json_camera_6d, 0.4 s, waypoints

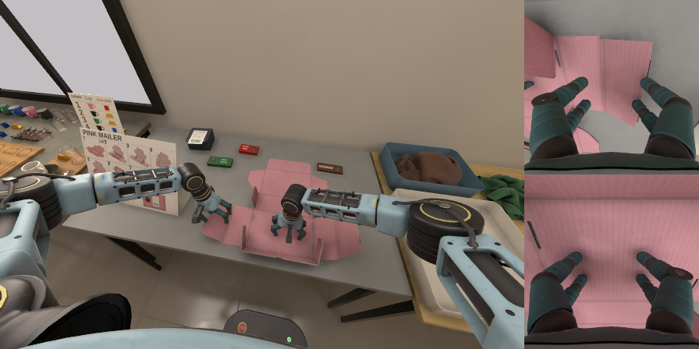R 96 216 700, 0 66 75, -99 -13 11, 72, tips 19 -47 131, 19 41 131, -19 45 131, -19 -45 131. L -166 156 687, 19 68 71, -97 -1 26, 69, tips 18 46 131, 19 -39 131, -19 -39 131, -19 39 131. Base. Camera 1485, 0 -66 -75
{"right": {"position": [0.096, 0.216, 0.700], "rotation": [-0.169, 0.741, -0.650, -0.986, -0.129, 0.109], "gripper": 0.072, "thumb": [0.019, -0.047, 0.131], "index": [0.019, 0.041, 0.131], "middle": [-0.019, 0.045, 0.131], "ring": [-0.019, -0.045, 0.131]}, "left": {"position": [-0.166, 0.156, 0.687], "rotation": [-0.177, 0.737, -0.652, -0.967, -0.006, 0.256], "gripper": 0.069, "thumb": [0.018, 0.046, 0.131], "index": [0.019, -0.039, 0.131], "middle": [-0.019, -0.039, 0.131], "ring": [-0.019, 0.039, 0.131]}, "base": [0.000, 0.000, 0.000]}

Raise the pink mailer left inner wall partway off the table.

{"right": {"position": [0.098, 0.225, 0.708], "rotation": [-0.166, 0.739, -0.652, -0.986, -0.128, 0.106], "gripper": 0.079, "thumb": [0.019, -0.048, 0.131], "index": [0.019, 0.048, 0.131], "middle": [-0.019, 0.047, 0.131], "ring": [-0.019, -0.048, 0.131]}, "left": {"position": [-0.130, 0.142, 0.663], "rotation": [-0.180, 0.739, -0.650, -0.962, 0.007, 0.274], "gripper": 0.052, "thumb": [0.018, 0.028, 0.130], "index": [0.019, -0.040, 0.131], "middle": [-0.019, -0.040, 0.131], "ring": [-0.019, 0.040, 0.131]}, "base": [0.000, 0.000, 0.000]}
